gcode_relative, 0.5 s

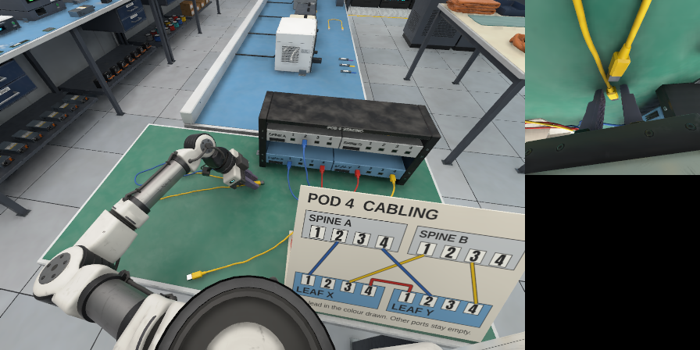R 701 -67 16, -2 -62 -79, 100 -4 0, 24. Base. Head -10 50. Camera 245 -14 596, 63 -11 -77, -18 -98 0

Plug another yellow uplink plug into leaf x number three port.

G91 G1 X0.0 Y-0.1 Z0.0 A0.3 B-0.1 C0.0 S0.0
